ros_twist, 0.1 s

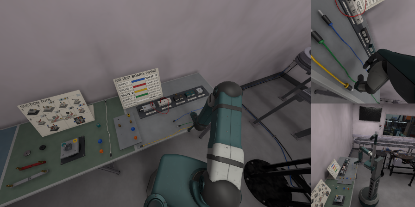R 556 13 918, 27 -34 -90, 86 50 7, 12, tips 18 28 107, 18 66 107, 6 43 74. Base. Head 18 55. Camera 9 195 1817, 55 18 -82, 31 -95 0

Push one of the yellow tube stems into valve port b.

twist: {linear: {x: -0.009, y: -0.106, z: -0.051}, angular: {x: -0.29, y: 0.06, z: 0.10}}
gripper: {position: 0.012}
thumb: {thumb_x: 0.000, thumb_y: 0.000, thumb_z: 0.000}
index: {index_x: 0.000, index_y: 0.000, index_z: 0.000}
middle: {middle_x: 0.000, middle_y: 0.000, middle_z: 0.000}
cmd_vel: {linear: {x: 0.000, y: 0.000}, angular: {z: 0.00}}
head: {pan: 0.00, tilt: 0.00}
